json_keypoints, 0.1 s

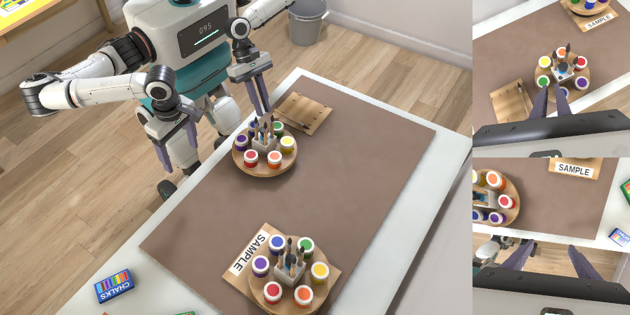R 390 -320 961, 0 0 -100, 14 -99 0, 90. L 398 -7 906, 47 -9 -88, -19 -98 0, 18. Base. Camera 1004 -636 1790, -47 39 -79, 70 72 -6
{"right": {"points": [390.0, -320.2, 1081.3, 381.8, -265.7, 961.4, 397.8, -374.8, 961.3]}, "left": {"points": [341.8, 3.8, 1011.0, 394.7, -26.1, 905.8, 402.1, 11.4, 905.8]}, "base": [0.0, 0.0, 0.000]}

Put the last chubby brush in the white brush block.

{"right": {"points": [390.1, -320.1, 1081.3, 381.9, -265.7, 961.3, 397.8, -374.7, 961.4]}, "left": {"points": [359.5, 20.0, 1007.7, 396.0, -6.3, 894.5, 402.6, 34.4, 894.7]}}
